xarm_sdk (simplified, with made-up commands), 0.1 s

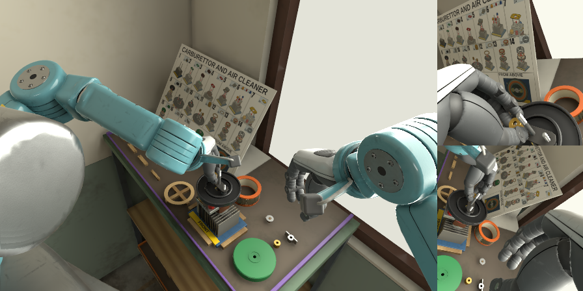R 400 -305 265, 0 0 -100, 84 54 0, 23, tips 15 28 124, 23 65 125, 7 65 126. L 485 -113 167, 15 -20 -97, -92 -40 -6, 9, tips 16 -35 124, 23 -60 125, 6 -60 124. Base. Camera 82 -282 620, 71 28 -64, 40 -92 4
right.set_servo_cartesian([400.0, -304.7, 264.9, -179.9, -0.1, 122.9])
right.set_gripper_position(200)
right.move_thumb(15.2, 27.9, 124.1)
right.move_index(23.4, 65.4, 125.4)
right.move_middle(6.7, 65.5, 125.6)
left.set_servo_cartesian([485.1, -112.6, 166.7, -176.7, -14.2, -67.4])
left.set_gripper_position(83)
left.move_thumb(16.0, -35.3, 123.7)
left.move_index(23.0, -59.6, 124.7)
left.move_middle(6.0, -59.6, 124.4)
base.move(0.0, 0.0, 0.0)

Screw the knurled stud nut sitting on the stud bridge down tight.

right.set_servo_cartesian([400.3, -304.0, 265.0, -179.9, -0.1, 122.9])
right.set_gripper_position(202)
right.move_thumb(15.3, 27.7, 124.1)
right.move_middle(6.6, 65.4, 125.6)
left.set_servo_cartesian([484.7, -110.9, 166.6, -177.2, -14.3, -92.8])
left.set_gripper_position(0)
left.move_thumb(17.7, -56.7, 114.9)
left.move_index(21.5, -51.2, 120.9)
left.move_middle(6.0, -50.3, 119.6)
base.move(-0.2, -0.1, 0.0)
